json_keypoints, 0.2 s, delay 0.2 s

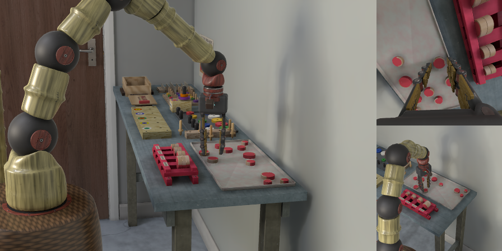R 626 56 53, 1 -1 -100, -80 59 -1, 41. Base. Camera -275 -1408 600, 47 84 -27, 88 -48 1
{"arm": {"points": [625.2, 57.5, 172.8, 650.6, 38.2, 53.1, 601.3, 74.6, 52.5]}, "base": [0.0, 0.0, 0.000]}

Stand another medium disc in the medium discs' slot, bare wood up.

{"arm": {"points": [626.0, 56.6, 169.3, 650.3, 37.3, 49.4, 602.3, 75.3, 49.2]}}
